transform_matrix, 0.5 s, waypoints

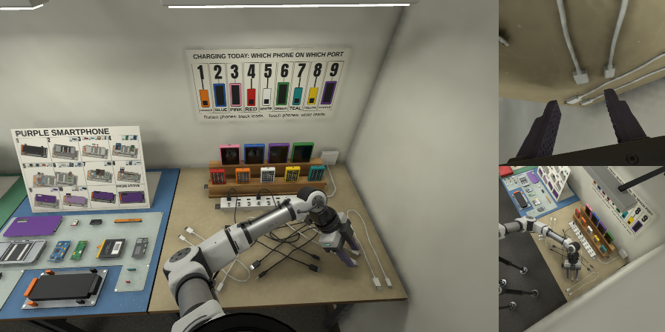R 562 -323 44, -40 -58 -71, 83 -56 -1, 50. Base. Head -3 44. Camera 252 -4 723, 72 -3 -69, -5 -100 0
matrix: 0.391 0.830 -0.398 0.562 0.594 -0.557 -0.580 -0.323 -0.703 -0.010 -0.711 0.044; gripper: 0.050
base: 0.000 0.000 0.000
head: -0.047 0.767

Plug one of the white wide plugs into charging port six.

matrix: 0.396 0.827 -0.400 0.564 0.585 -0.563 -0.584 -0.327 -0.708 -0.003 -0.706 0.015; gripper: 0.027
